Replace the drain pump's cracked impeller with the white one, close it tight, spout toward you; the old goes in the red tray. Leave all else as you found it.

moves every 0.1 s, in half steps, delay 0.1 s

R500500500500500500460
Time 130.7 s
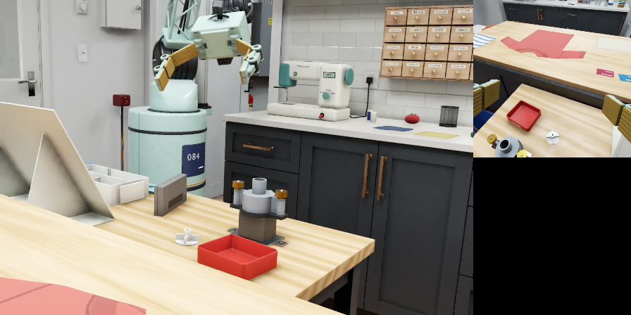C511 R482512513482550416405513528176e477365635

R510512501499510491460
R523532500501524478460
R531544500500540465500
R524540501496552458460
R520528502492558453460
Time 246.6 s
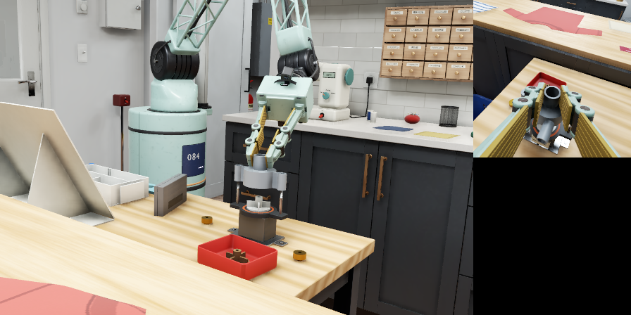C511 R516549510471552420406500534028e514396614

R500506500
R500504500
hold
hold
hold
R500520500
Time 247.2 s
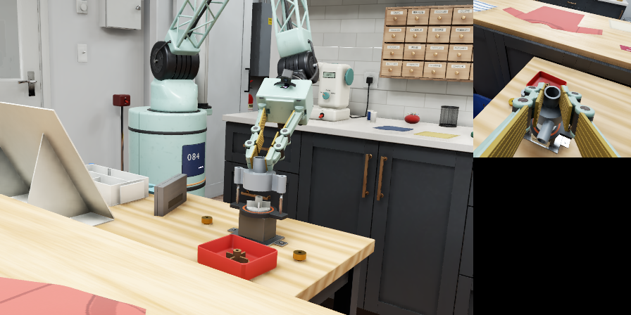C511 R516550510471553420406500534028e515396614

R500540500
R499552498
R498548501
R500538500
R500526500
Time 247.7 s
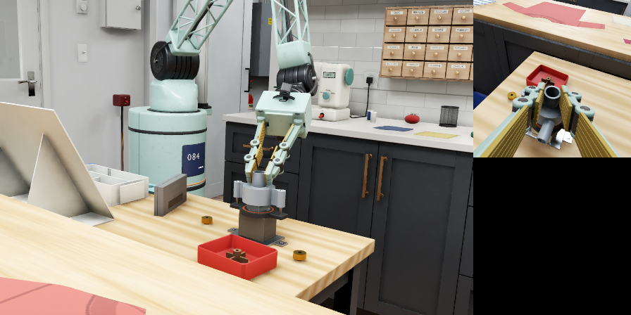C511 R516560510471553420406500534028e519405608

hold
R498506501
hold
R498506501502500499500
R498506501502500499520
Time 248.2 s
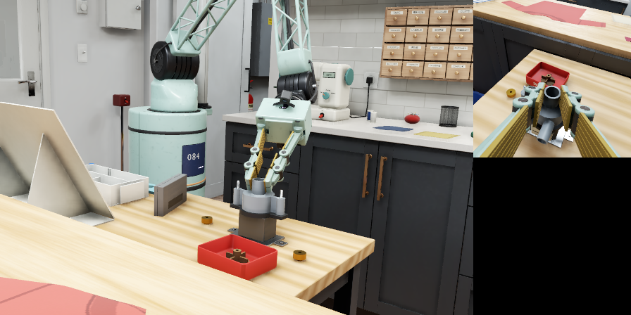C511 R516562510471552420406500534028e519406607

hold
hold
hold
hold
hold
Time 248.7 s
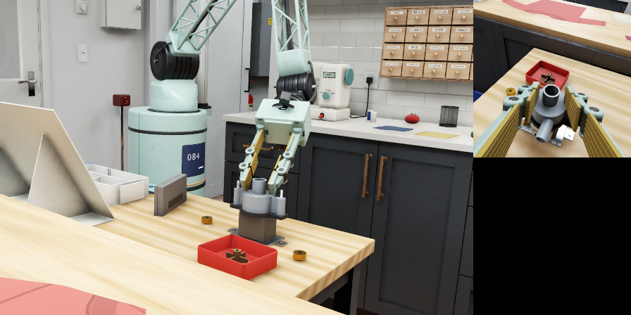C511 R516563510471552420406500534048e519406607

hold
hold
R502488499
R502476499
R500470500
R500470500500500500492
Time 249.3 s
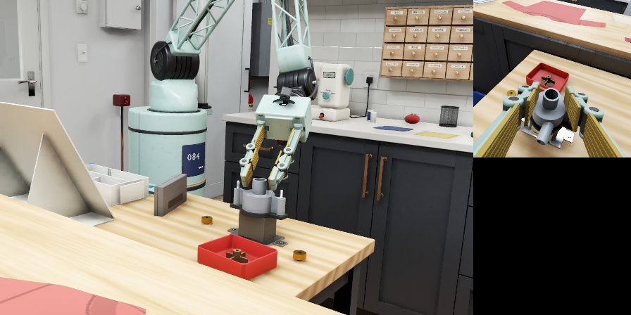C511 R516559510471553420406500534048e518403609

R498460501500502500500
R495444503503506501500
R480434510511514503500
R468440517520522506500
R457464526531526505500
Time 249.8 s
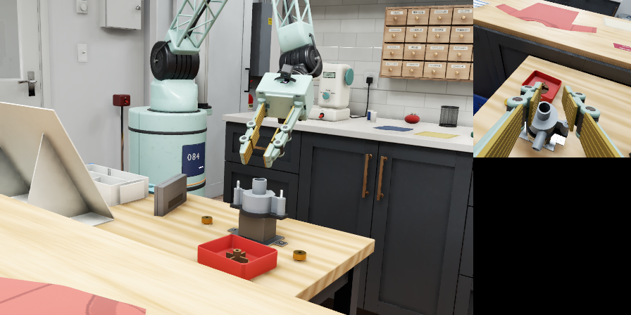C511 R512545512463557427409495542040e512391617

R453494531535526500500
R448516530538524493500
R451530530540522489500
R454538528542520484500
R456542527540518478500
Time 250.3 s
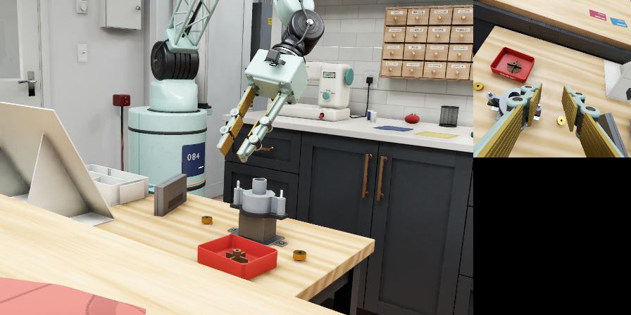C511 R500549520456579457418484555040e502387616

R457544526537516473500
R462548523536514466500
R468552520532514464500
R468556517528512462500
R473562517525512461500
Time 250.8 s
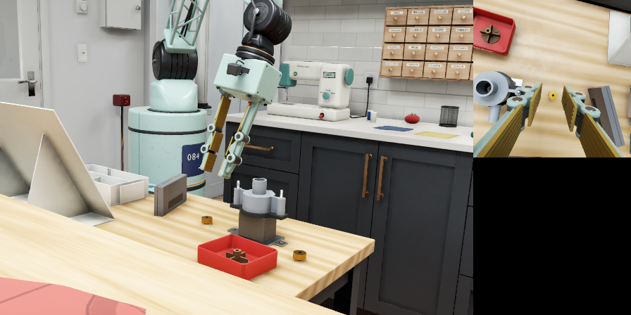C511 R492559525473595484422488561040e488387609

R477568512520510460500
R482572509516510465500
R488572507511508477500
R493560504508504486500
R497534502
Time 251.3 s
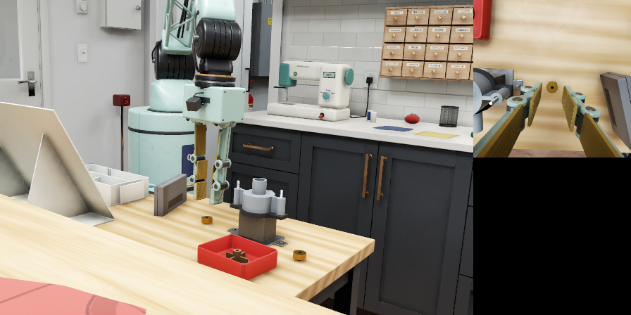C511 R488578528498600500425499566040e473397594

hold
hold
hold
R500522500
R503542501
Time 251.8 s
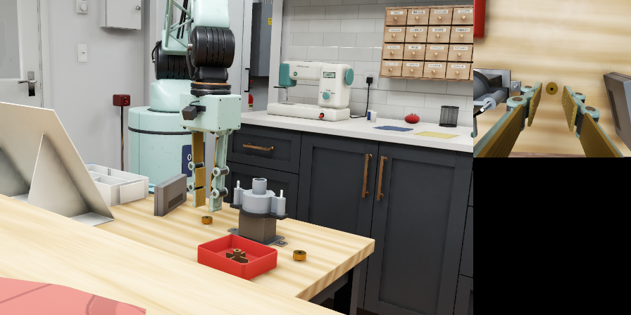C511 R487580528500600500425500566040e472398593

R502546499
R500530500
R500512500
hold
hold
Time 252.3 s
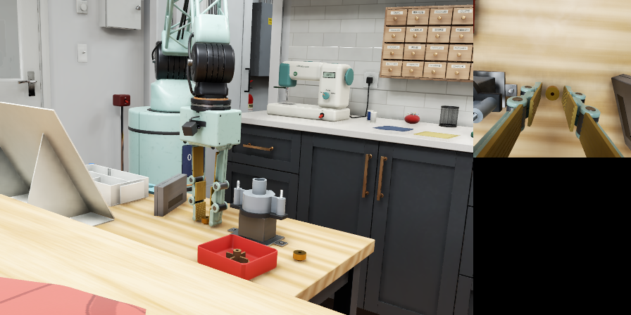C511 R488588528500600500425500566040e473403589

R500500500500500500460
hold
hold
hold
hold
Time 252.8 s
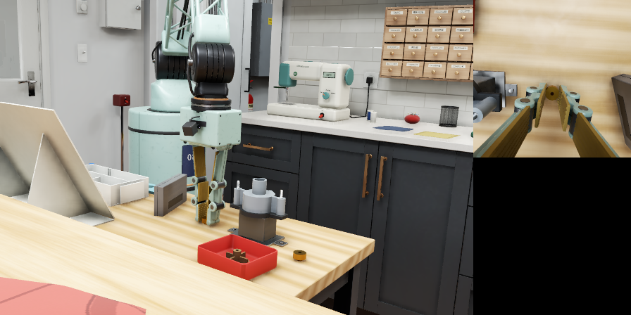C511 R488588528500600500425500566023e473403589

hold
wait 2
R500474500497496499500
R502446499497490499500
R507412496497472499500
R514400489501452502500
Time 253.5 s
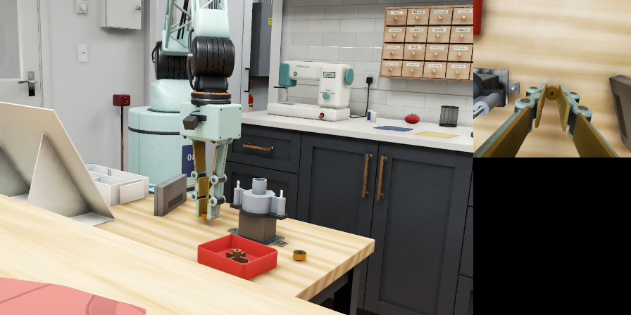C511 R488580528500600498422501562023e472396595

R526394482504438502500
R539400472503434501500
R556416461501430502500
R567434452500434500500
R557482458503452501500
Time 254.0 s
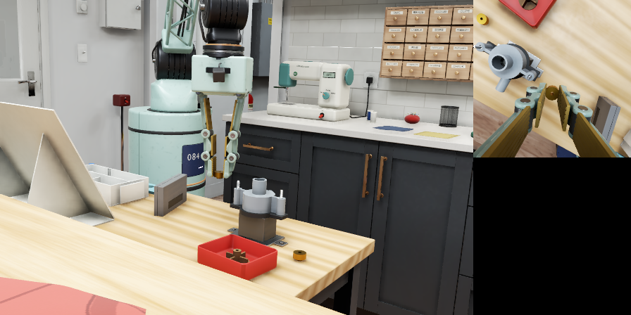C511 R498555521500600499400500509023e476388603

R539526472503474501500
R518534484499488498500
R507514496
hold
hold
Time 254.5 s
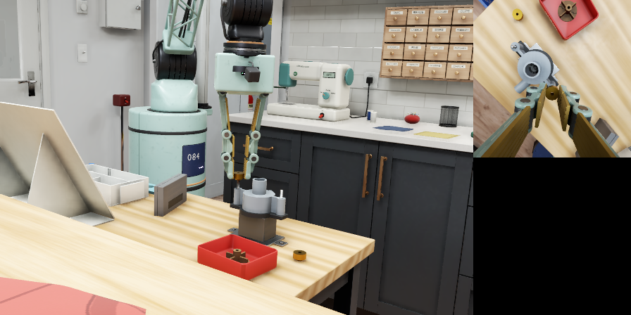C511 R504557516500600500400500491023e479393600

R502502499
R503504501
R503506501
R500506500
R500504500
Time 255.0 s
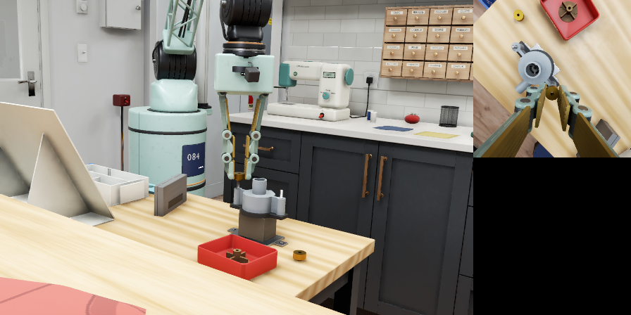C511 R505558516500600500400500491023e479393599

R500506500
R500508500
R500508500
hold
hold
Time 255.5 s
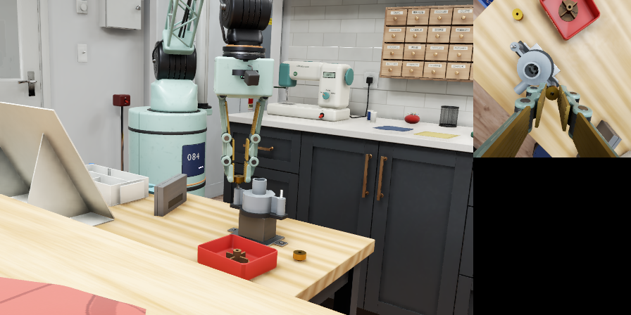C511 R505560516500600500400500491023e479394598

hold
R500506500
R500512500
R500516500
R500512500
R503506501501500497500
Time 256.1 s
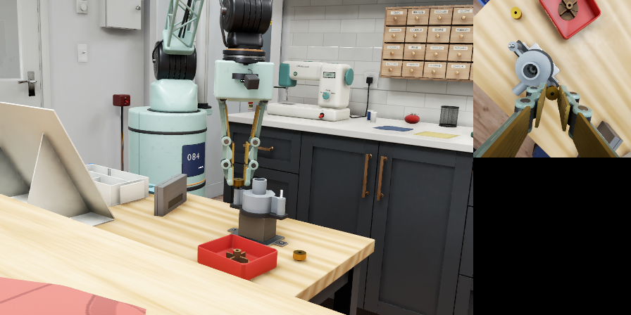C511 R505561516499600500400499492023e480395598

hold
hold
R500506500500534500500
R500506500500570500500
R502506499500586500500
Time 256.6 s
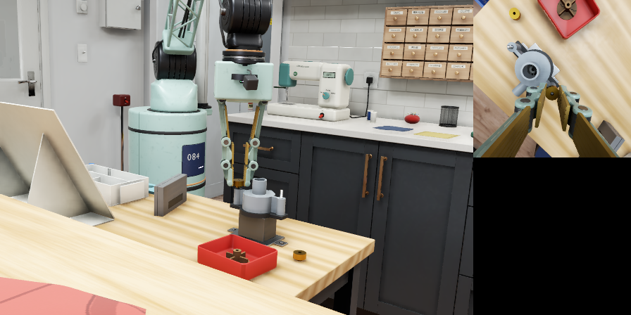C511 R505562516499600500400499508023e480395597

R502506499499584498500
R501506502499584498500
R500506500499586498500
R500506500502586499500
R500506500502586499500
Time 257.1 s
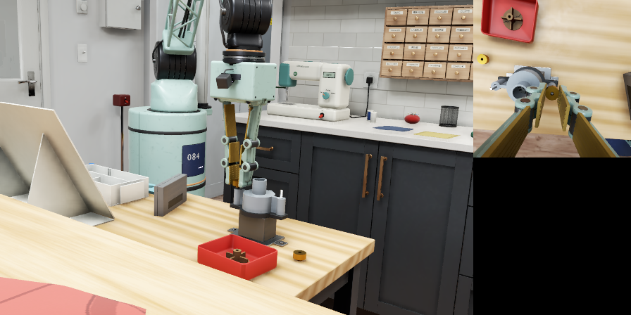C511 R505562516500600500435500576023e480395597

R501506502500586500500
R501506502500586500500
R501506502500586500500
R500506500499586498500
R501506502499584498500
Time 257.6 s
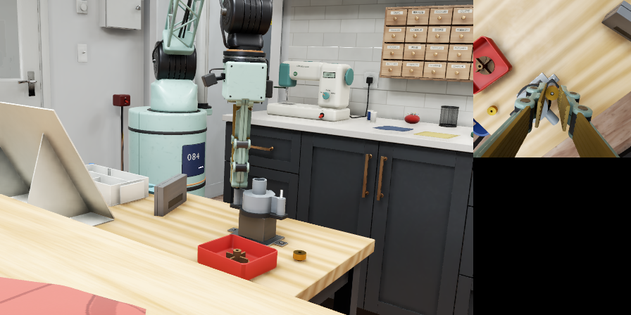C511 R505562516499600500506500600023e480395597

R501506502501586497500
R501506502502586499500
R501506502500586500500
R501506502500584500500
R501506502502584499500
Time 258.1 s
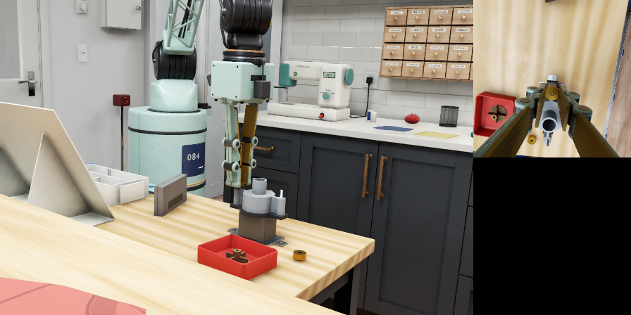C511 R505562516499600500574501567023e480395597

R501506502502586499500
R501506502499586498500
R501506502499586498500
R501506502501586497500
R501506502502586499500
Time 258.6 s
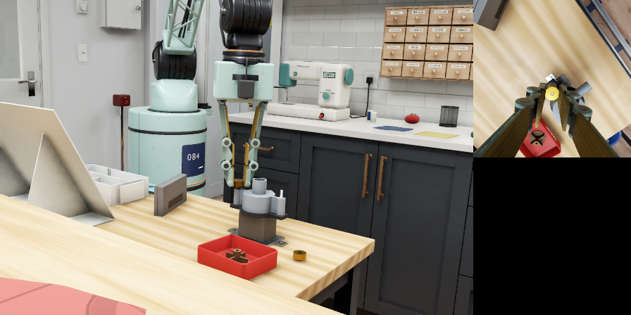C511 R505562516500600499600500496023e480395597

R501506502502586499500
R502506503502586499500
R501506502501586497500
R502506503499586498500
R501506502500586500500
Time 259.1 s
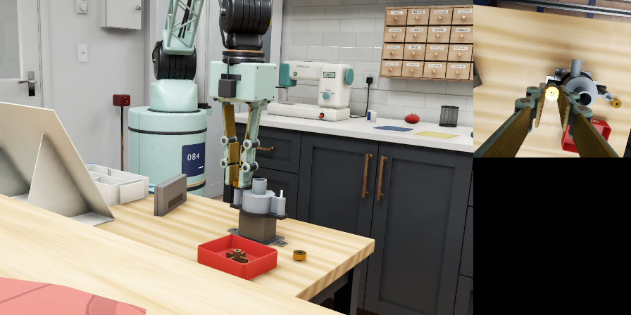C511 R504562516500600500568500427023e480395597

R504506502502586499500
R503506501501586497500
R501506502501586497500
R503506501499586498500
R503506501499584498500
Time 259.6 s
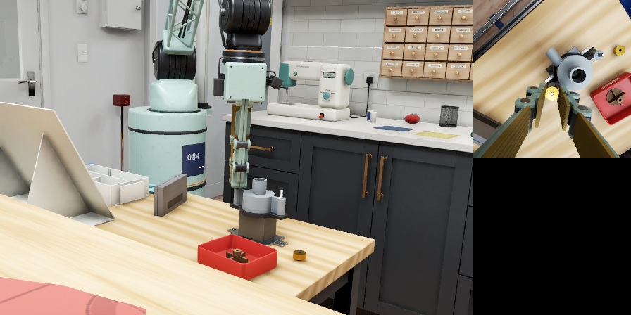C511 R504562516500600500497500400023e480395597

R503506501499584498500
R503506501501586497500
R503506501499586498500
R503506501499586498500
R503506501500570500510
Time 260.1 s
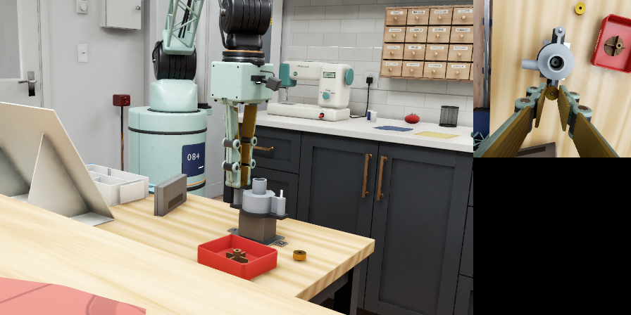C511 R504562516500600500428500431023e480395597

R503506501502542499507
R503506501499518498500
hold
hold
hold
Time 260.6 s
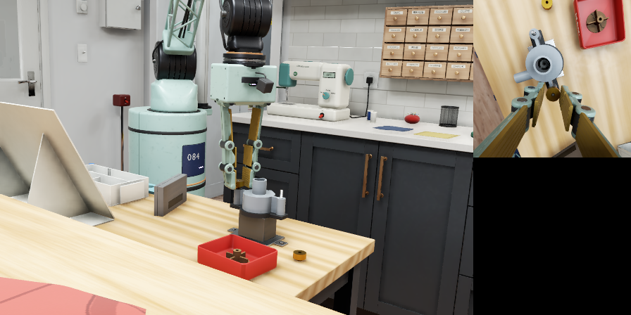C511 R505563516500600500412500453030e480396597

hold
hold
hold
R500500500500466500500
R500500500501430502500
R500500500501414502500
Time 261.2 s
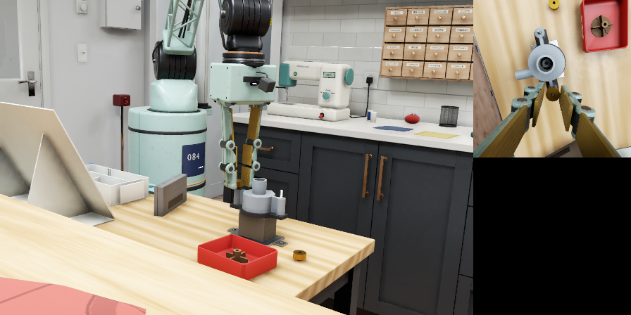C511 R505563516500600500426500433030e480396597

R500500500500414500500
R499500498500416500500
R500500500500416500500
R500500500500416500500
R500500500500416500500
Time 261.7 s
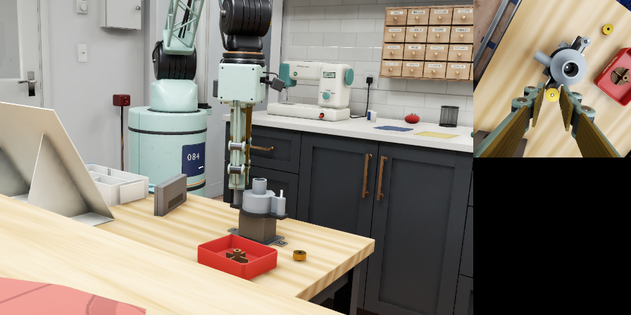C511 R505563516500600500494500400030e480396597

R500498500500414500500
R500500500501416502500
R500500500501416502500
R500500500500416500500
R500500500502416499500
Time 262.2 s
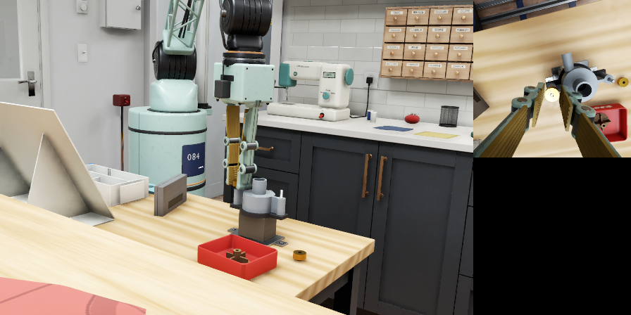C511 R505563516500600500566500425030e480396597

R500498500500414500500
R499502498500416500500
R500500500500416500500
R499500498500416500500
R500500500500416500500
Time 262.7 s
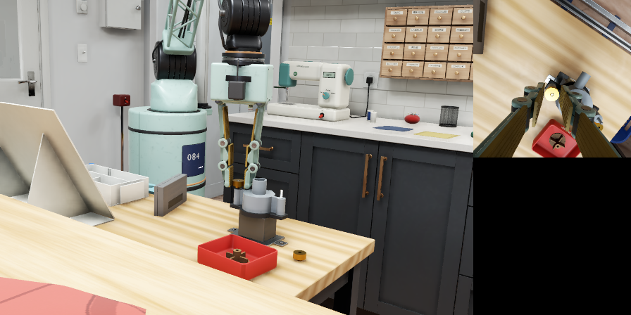C511 R505562516500600500600500493030e480396597

R500498500500416500500
R500500500500416500500
R500500500500414500500
R500500500500414500500
R500500500500416500500
